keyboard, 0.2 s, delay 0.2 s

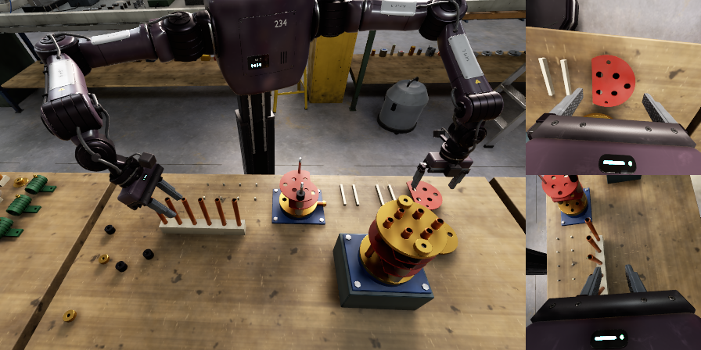R -248 515 368, 50 86 -4, -8 1 -100, 44. L 538 666 533, 0 100 -7, 100 0 -5, 110. Base. Camera 736, -3 75 67, 100 4 0

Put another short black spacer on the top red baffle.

R> a34 f35 s9 e2
